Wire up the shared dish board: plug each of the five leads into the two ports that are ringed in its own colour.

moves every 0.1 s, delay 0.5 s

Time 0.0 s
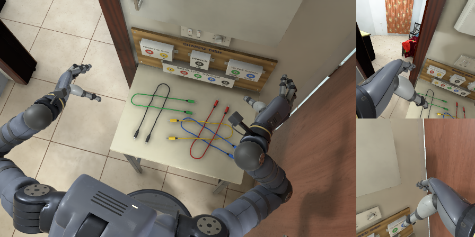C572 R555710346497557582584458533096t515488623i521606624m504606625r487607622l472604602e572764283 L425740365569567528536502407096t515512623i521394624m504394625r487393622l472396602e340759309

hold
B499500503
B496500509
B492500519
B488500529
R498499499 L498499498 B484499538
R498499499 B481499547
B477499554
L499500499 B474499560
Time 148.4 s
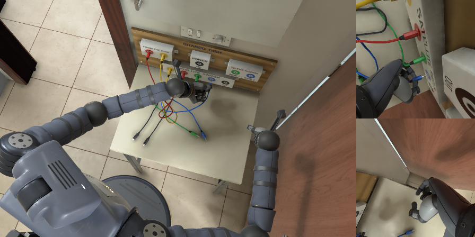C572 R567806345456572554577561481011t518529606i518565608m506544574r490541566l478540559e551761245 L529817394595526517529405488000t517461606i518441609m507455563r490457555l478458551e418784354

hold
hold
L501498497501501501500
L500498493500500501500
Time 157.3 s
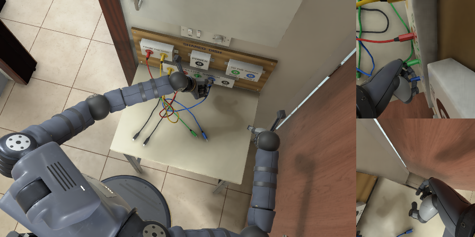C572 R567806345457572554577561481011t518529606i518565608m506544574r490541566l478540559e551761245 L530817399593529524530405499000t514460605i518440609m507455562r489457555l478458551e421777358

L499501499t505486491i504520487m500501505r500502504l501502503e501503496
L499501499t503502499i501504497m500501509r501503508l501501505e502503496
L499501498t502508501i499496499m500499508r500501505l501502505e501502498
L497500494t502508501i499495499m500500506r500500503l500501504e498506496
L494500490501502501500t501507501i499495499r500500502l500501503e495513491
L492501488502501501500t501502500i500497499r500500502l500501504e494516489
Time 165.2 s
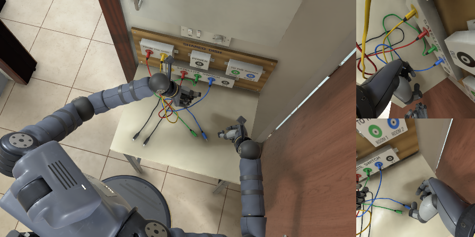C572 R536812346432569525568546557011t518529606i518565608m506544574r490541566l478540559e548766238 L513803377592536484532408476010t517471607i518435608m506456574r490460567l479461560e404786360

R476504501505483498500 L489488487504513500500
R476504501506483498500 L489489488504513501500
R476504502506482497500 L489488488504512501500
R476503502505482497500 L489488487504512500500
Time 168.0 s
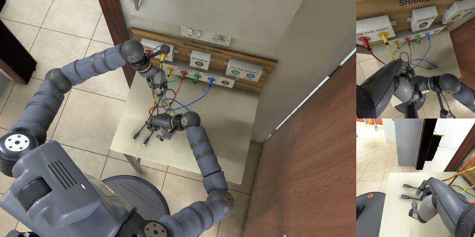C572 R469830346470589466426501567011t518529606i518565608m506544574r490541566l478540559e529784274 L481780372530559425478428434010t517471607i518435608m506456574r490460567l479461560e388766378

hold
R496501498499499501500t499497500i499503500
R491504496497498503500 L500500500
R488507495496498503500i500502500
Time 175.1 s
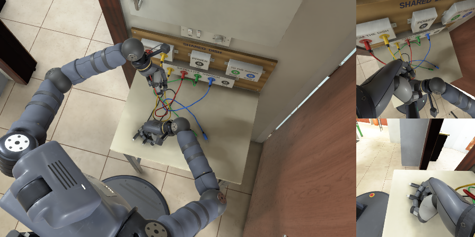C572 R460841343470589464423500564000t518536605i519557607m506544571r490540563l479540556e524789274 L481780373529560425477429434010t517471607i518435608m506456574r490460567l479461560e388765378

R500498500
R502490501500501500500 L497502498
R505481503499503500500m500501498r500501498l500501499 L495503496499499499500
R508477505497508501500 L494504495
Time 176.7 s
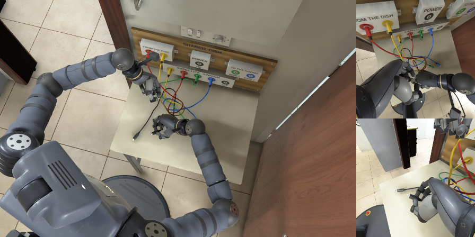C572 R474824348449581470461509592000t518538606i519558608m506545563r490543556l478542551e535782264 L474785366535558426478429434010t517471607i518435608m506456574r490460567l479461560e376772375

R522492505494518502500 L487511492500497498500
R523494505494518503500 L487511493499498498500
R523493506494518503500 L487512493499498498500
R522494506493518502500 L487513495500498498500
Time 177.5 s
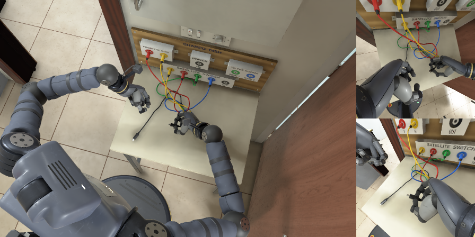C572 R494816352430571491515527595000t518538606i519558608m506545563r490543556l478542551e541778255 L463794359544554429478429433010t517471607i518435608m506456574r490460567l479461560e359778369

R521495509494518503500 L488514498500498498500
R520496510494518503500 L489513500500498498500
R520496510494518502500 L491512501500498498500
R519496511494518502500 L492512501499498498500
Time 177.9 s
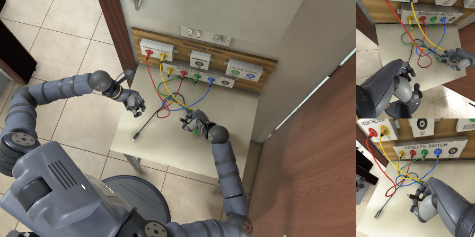C572 R502814356428569502536535587000t518538606i519558608m506545563r490543556l478542551e542776254 L458799358548553430478430432010t517471607i518435608m506456574r490460567l479461560e351778365

R519496511493518502500 L492511502499498499500
R519496511493519502500 L492511502500498499500
R520495511494519502500e501494511 L493511502500498498500
R519496511494518502500 L494508501
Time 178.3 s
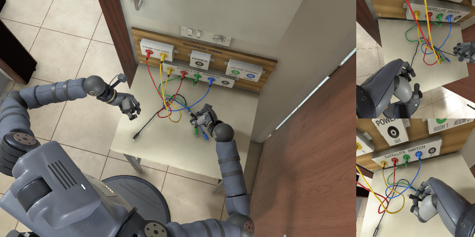C572 R510812360427567515555544571000t518538606i519558608m506545563r490543556l478542551e543775255 L454805358552551431478430432010t517471607i518435608m506456574r490460567l479461560e343778361

R519497511494518502500 L496505501500499499500
R518498512494518503500 L498504501
R518498514494518503500 L498504501500499500500
R518500515494518502500 L497504501
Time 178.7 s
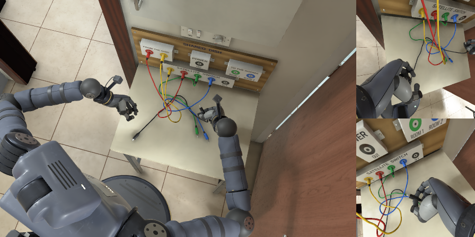C572 R519810366431566529570552548000t518538606i519558608m506545563r490543556l478542551e543773260 L450810358555549433479430432010t517471607i518435608m506456574r490460567l479461560e339777358

R516502515494518502500 L497504500
R514505515494518502500 L498503500
R513507516494518502500 L499502500500500499500
R511509517494518502500 L499501500
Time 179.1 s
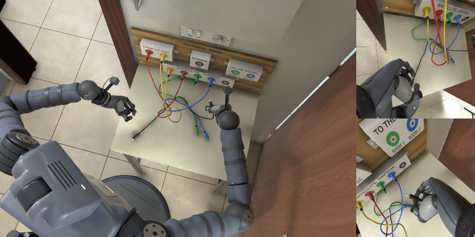C572 R528809372438567542578559520000t518538606i519558608m506545563r490543556l478542551e542772266 L449812359557548433479430431010t517471607i518435608m506456574r490460567l479461560e337777357

R509510518494518502500
R507512517494516502500 L499500500
R506512516495513502500 L499501500500499500500
R505511513497508501500
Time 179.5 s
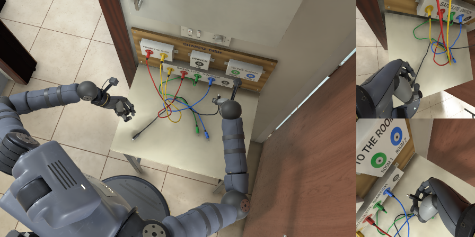C572 R535810378447569550578562497000t518538606i519558608m506545563r490543556l478542551e538771276 L448814359557548434479431431010t517471607i518435608m506456574r490460567l479461560e336777356

R503509510499504500500
R502507507
R501504504 L500500500
R500502502
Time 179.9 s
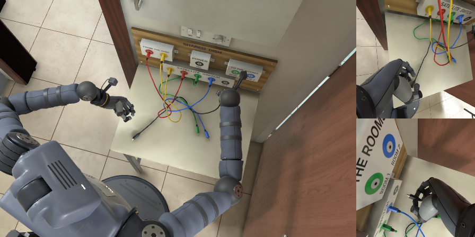C572 R539815386458572555572564473000t518538606i519558608m506545563r490543556l478542551e532770287 L448814359557548434478431431010t517471607i518435608m506456574r490460567l479461560e335776356

hold
hold
hold
hold
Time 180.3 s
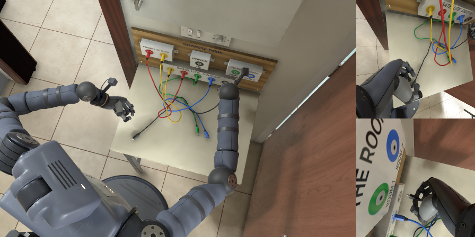C572 R540819390460572556570564468000t518538606i519558608m506545563r490543556l478542551e529769291 L448814359558548434479431431010t517471607i518435608m506456574r490460567l479461560e335777356

R498501500501498500500
R496502500503496500500
R497502502503496499500
R499502503502497499500
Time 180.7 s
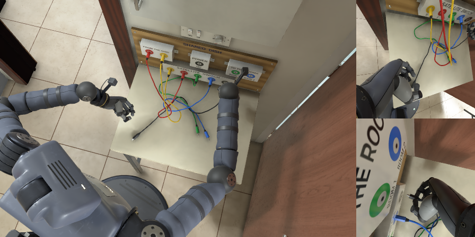C572 R540819390460572556570564468000t518538606i519558608m506545563r490543556l478542551e529769291 L448814359558548434479431431010t517471607i518435608m506456574r490460567l479461560e335776356

R499501504501497500500
hold
R500500502
hold
hold
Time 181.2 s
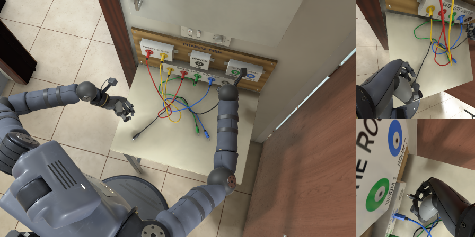C572 R539820391458571557572564473000t518538606i519558608m506545563r490543556l478542551e529770290 L448814359558548434479431431010t517471607i518435608m506456574r490460567l479461560e335776356

hold
R501498502500499499500
R502497505
R502497507501499500500
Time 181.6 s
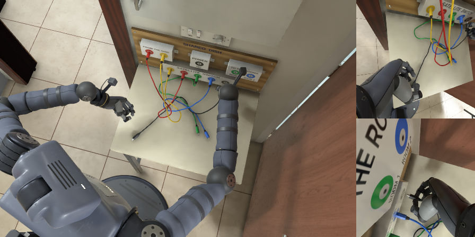C572 R539820392457571556572564475000t518538606i519558608m506545563r490543556l478542551e529770291 L448814359558548434479431431010t517471607i518435608m506456574r490460567l479461560e335776356

R502499508
R502499506
R501500504
R501500503
hold
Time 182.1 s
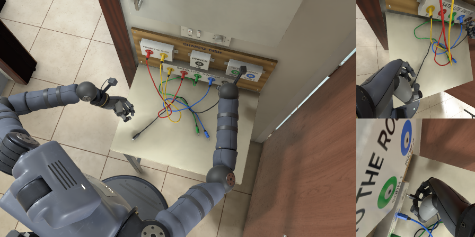C572 R539820393457571556573564476000t518538606i519558608m506545563r490543556l478542551e528769293 L448814359558548434479431431010t517471607i518435608m506456574r490460567l479461560e335776356

hold
hold
hold
R501499502
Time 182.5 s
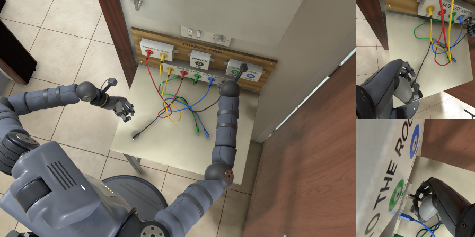C572 R540819395456570556573564476000t518538606i519558608m506545563r490543556l478542551e527768294 L447814359558548434479431431010t517471607i518435608m506456574r490460567l479461560e335776356

R503497501
R503497502499501500500
R502497505499503500500
R501498507499505500500
R502498508499505500500
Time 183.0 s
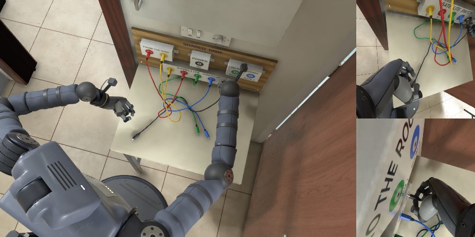C572 R540819395457570556573564476000t517538606i519558608m506545563r490543556l478542551e527768294 L447814359558548434479431431010t517471607i518435608m506456574r490460567l479461560e335777356

R502498509499504500500 L500501501
R502499510498504500500
R502499510498503500500t507528477i508469474
R503499511
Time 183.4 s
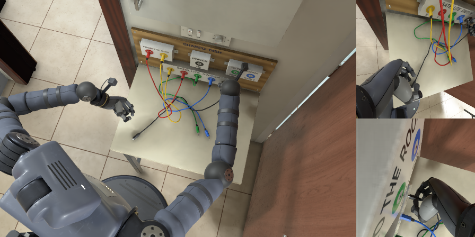C572 R540819395458571556572564473000t517538605i518558608m506545563r490543556l478542551e526767296 L447814359558548434479431431010t517471607i518435608m506456574r490460567l479461560e335777356

R503500512
R503501513501500500500
hold
R502501508
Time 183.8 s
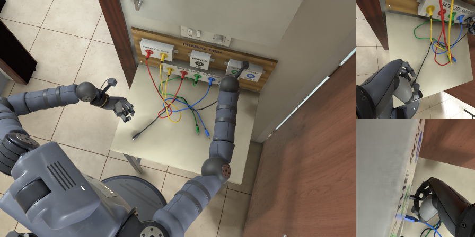C572 R541818397461573557570563467000t515538605i518559608m506545563r490543556l478542551e523764300 L447814359558548434479431431010t517471607i518435608m506456574r490460567l479461560e335776355

R501501506
R500501504
R500501501
R499501500e505499498
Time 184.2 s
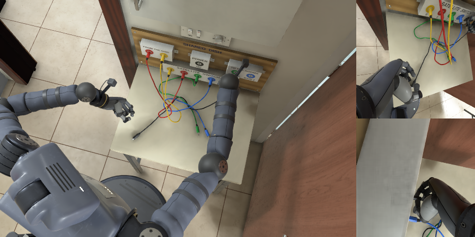C572 R541818398462573557570563466000t511539604i518559608m506545563r490543556l478542551e522763302 L447814358558548434479431431010t517471607i518435608m506456574r490460567l479461560e335776355

hold
hold
hold
R499500501t505517489i504480488
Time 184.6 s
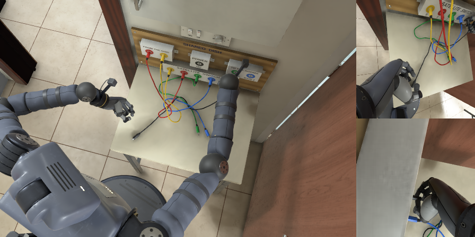C572 R541818398462573557570563466000t512539604i518559608m506545563r490543556l478542551e523764300 L447814359558548434479431431010t517471607i518435608m506456574r490460567l479461560e335776355

R499500500t500502499i500497499
R499500499t500499500i500501500
Rt501498500i500503500
R499500499t501497500i500503500
R500499498t501493501i499505499m500499502r500499502l500500501
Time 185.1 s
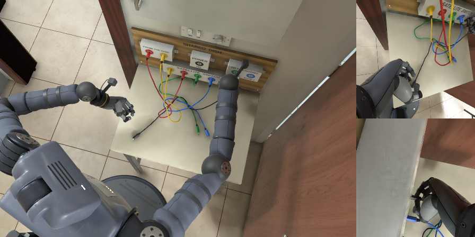C572 R541818398462573557570563467000t513539604i518559608m506545563r490543556l478542551e525764300 L447814359558548434479431431010t517471607i518435608m506456574r490460567l479461560e335777356

R501494492t502492502i499505499m500499506r500498504
R503488485t503495501i499503499r500496505l501498505
R503479477501498501500t503498501i500500501m500500506r500498506l500499503
R499472471503495501500i500499500m500500506l501497504
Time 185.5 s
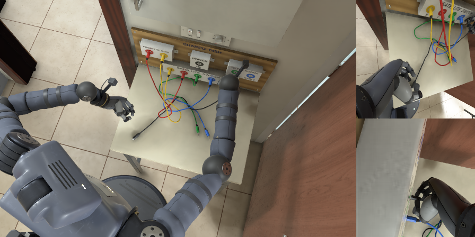C572 R541818397462573557570563467002t513537605i518561608m506545563r490543556l478542551e525764299 L447814359558548434479431431010t517471607i518435608m506456574r490460567l479461560e335777356

R492466469504494501500t501500500r500501503l501498503
R484462471504493501500t501500500r500500502l501499503
R477460475504493502500r500500502
R473461478503493502500e513495482
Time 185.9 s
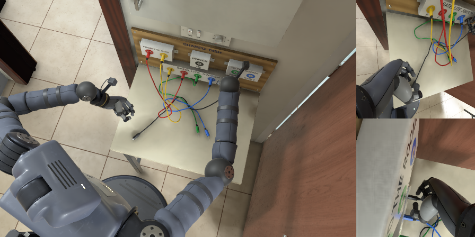C572 R542815393461573557570563467011t515529606i517566608m506544568r490540560l478540555e530766292 L447814359558548434479431431010t517471607i518435608m506456574r490460567l479461560e335777355

R472464481503493501500l500501501e510494487
R474467484503494501500e507495491
R479474487503495502500e505495495
R485480491502496501500e503497497
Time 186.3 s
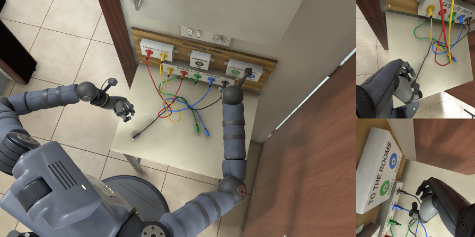C572 R537800380456569557572566477011t517529606i517565608m506544574r490540565l479538558e539767279 L448814359558548434479431431010t517471607i518435608m506456574r490460567l479461560e335777356

R492490495e501498499
R497497499
hold
hold
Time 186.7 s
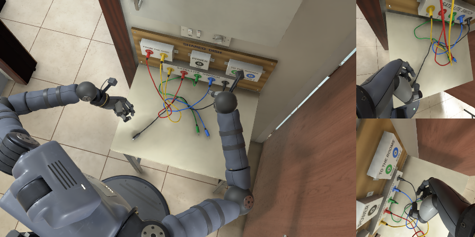C572 R525784372449565557572568487011t517529606i517565608m506544574r490540566l479539559e543765274 L447814359558548434479431431010t517471607i518435608m506456574r490460567l479461560e335777356

B500500497
B500500487
B500500473
R501500499 L501500499 B500500459
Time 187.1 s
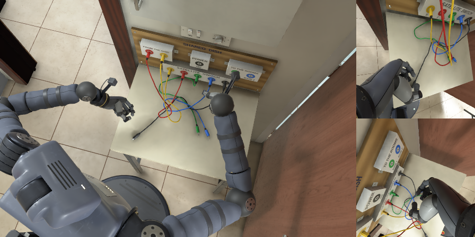C572 R523781371448565556572568489011t517529606i517565608m506544574r490540566l479539559e543764274 L447814359558548434479431431010t517471607i518435608m506456574r490460567l479461560e335776355

R502500498 L502500499 B500500447
B500500438
L501499499500501500500 B500500431
B500500426
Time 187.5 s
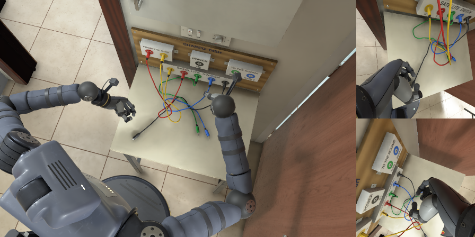C572 R526781367450565558572568486011t517529606i517565608m506544574r490540566l479539559e543764269 L451814358556548432476431432010t517471607i518435608m506456574r490460567l479461560e339776358

R500500499 B500500424
B500500425
L500500500 B500500429
B500500435
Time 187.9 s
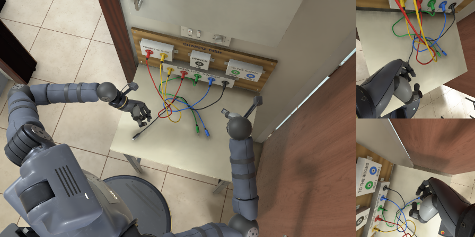C572 R544781346461565566568568474011t517529606i517565608m506544574r490540566l479539559e543764247 L468814350542548423464431437010t517471607i518435608m506456574r490460567l479461560e358777371

B500500443
B500500454
R500499501 B500500467
R499499502 L499500501 B500500481
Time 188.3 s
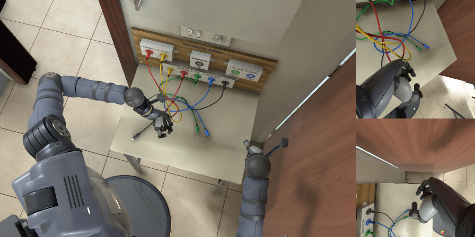C572 R560781315477564573561568459011t517529606i517565608m506544574r490540566l479539559e537764219 L487814337524548416451431447010t517471607i518435608m506456574r490460567l479461560e384777381

hold
R499500502 L499500501500499500500
hold
hold
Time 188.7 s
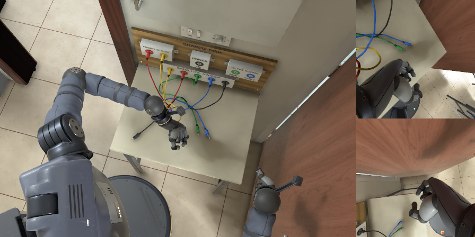C572 R567781294487564575554568451011t517529606i517565608m506544574r490540566l479539559e530764203 L498814326511548413444431454010t517471607i518435608m506456574r490460567l479461560e402777385

L500500500
R500500500
hold
hold
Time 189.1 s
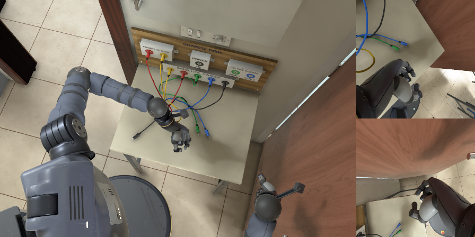C572 R567781293488565575554568450011t517529606i517565608m506544574r490540566l479539559e530764202 L498814326511548413444431455010t517471607i518435608m506456574r490460567l479461560e403777385

hold
R501501508502498500500 L503501504503500499500
R502502518503496500500 L506502510507501497500
R503503528505493500500 L509502515511501495500
R504504535506491499500 L511503519513501494500
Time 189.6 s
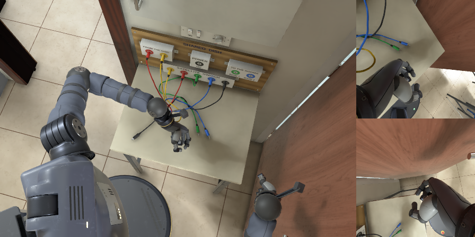C572 R567781294488565575554568450011t517529606i517565608m506544574r490540566l479539559e530764202 L498814326511548413444431455010t517471607i518435608m506456574r490460567l479461560e403777385

R504505540508490499500 L513504520515501493500
R504505542509490499500 L514505521517502493500
R505505544509489499500 L514505522517502492500
R505505546509489499500 L514505522517501492500
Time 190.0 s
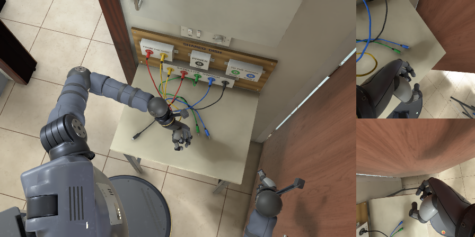C572 R567782300483561577557570457011t517529606i517565608m506544574r490540566l479539559e530765207 L501815330513555418441437449010t517471607i518435608m506456574r490460567l479461560e404776385

R505505547509489499500 L514506522517501492500
R505505547509489499500 L514507521517502493500
R505505545509489500500 L514508521518502493500
R505504542508490500500 L513510519517501492500
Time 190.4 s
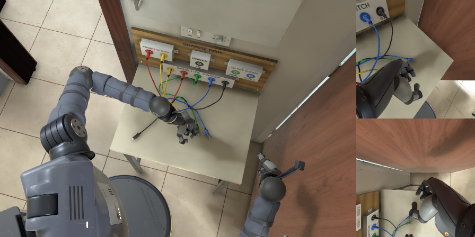C572 R569784318472552581563574475011t517529606i517565608m506544574r490540566l479539559e530766219 L507818339517572432434458438010t517471607i518435608m506456574r490460567l479461560e406776386

R504503536507492499500 L511514515515501493500
R503503529506493499500 L509516511512501494500
R502502521504495499500e496483525 L506516506507500497500
R501501514503497499500e498486515 L503515502503500499500
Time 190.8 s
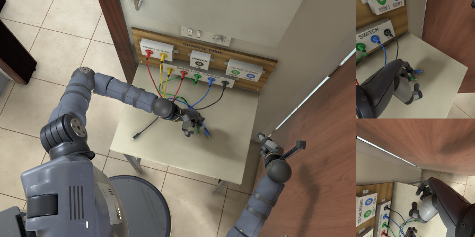C572 R570786338458542581566575495011t517529606i517565608m506544574r490540566l479539559e528764236 L513821349524584452429482432010t517471607i518435608m506456574r490460567l479461560e407778385

R501501507e500492508 L502510500
R501501504501500500500e500494505 L501506499
hold
R500499500500500500500
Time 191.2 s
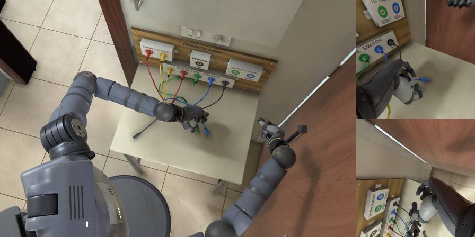C572 R571787351449535579566575509011t517529606i517565608m506544574r490540566l479539559e525757250 L517828355531589467427499432010t517471607i518435608m506456574r490460567l479461560e408782382

hold
hold
hold
R500500500
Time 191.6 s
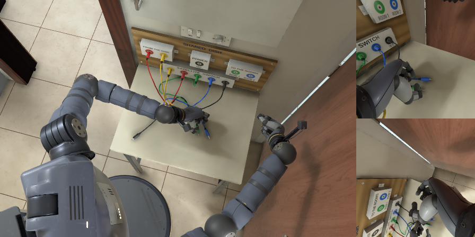C572 R572787354448534579566574511011t517529606i517565608m506544574r490540566l479539559e525754253 L518831355531589467427500432010t517471607i518435608m506456574r490460567l479461560e408783381

L502501500500502500500
L504502499500506500500
L506504498500510500500
L508506497499513500500
L510508496499515500500
L511509497500516500500
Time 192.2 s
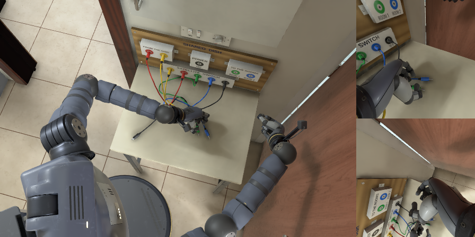C572 R572787354448534579566574511011t517529606i517565608m506544574r490540566l479539559e525754253 L518831355531589467427500432010t517471607i518435608m506456574r490460567l479461560e408783381

L510511497500515500500
L508513497500512500500
L505512498500508499500e511495503
L502510499500505499500
